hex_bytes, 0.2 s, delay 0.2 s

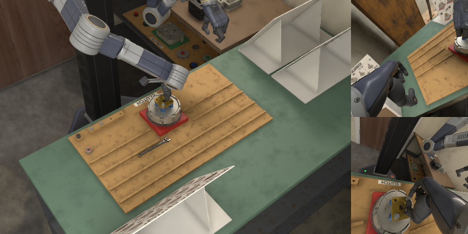R 5 1191 1118, -1 100 3, -13 -3 99, 2, tips 18 34 106, 19 57 108, 7 45 64, -10 42 57, -22 41 52. L 179 1101 1333, 0 100 0, -62 0 79, 24, tips 16 -20 106, 16 -74 108, 6 -44 74, -10 -40 66, -22 -39 59. Base. Camera 1303, 3 76 65, 100 -3 0

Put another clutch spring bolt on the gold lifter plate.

801800820800800800FFF800800800800800800800800800800800800800800800800800800800800800BED800800800800800800800800800800800800800800800800800800
